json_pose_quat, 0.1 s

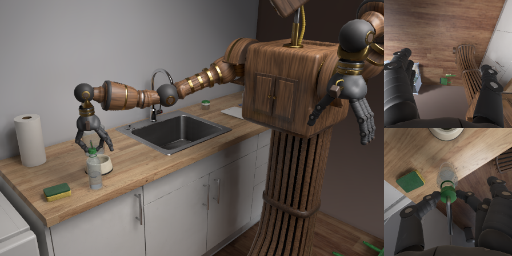R 683 -501 1096, -1 4 -100, -86 51 3, 25, tips 0 -22 144, 23 78 145, 0 21 146, -23 79 144. L 434 371 1374, 0 0 -100, 0 -100 0, 126, tips 0 76 145, 23 -74 147, 0 -74 147, -23 -74 147. Camera 1291 687 1697, -66 -66 -37, -71 70 2
{"right": {"position": [0.683, -0.501, 1.096], "rotation": [0.005, -0.494, 0.869, 0.021], "gripper": 0.025, "thumb": [0.000, -0.022, 0.144], "index": [0.023, 0.078, 0.145], "middle": [0.000, 0.021, 0.146], "ring": [-0.023, 0.079, 0.144]}, "left": {"position": [0.434, 0.371, 1.374], "rotation": [0.001, 1.000, 0.001, 0.000], "gripper": 0.126, "thumb": [0.000, 0.076, 0.145], "index": [0.023, -0.074, 0.147], "middle": [0.000, -0.074, 0.147], "ring": [-0.023, -0.074, 0.147]}}

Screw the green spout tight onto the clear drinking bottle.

{"right": {"position": [0.682, -0.504, 1.097], "rotation": [0.005, -0.493, 0.870, 0.021], "gripper": 0.010, "thumb": [0.000, 0.001, 0.135], "middle": [0.000, -0.012, 0.130], "ring": [-0.023, 0.078, 0.145]}, "left": {"position": [0.435, 0.371, 1.374], "rotation": [0.001, 1.000, -0.001, 0.001]}}
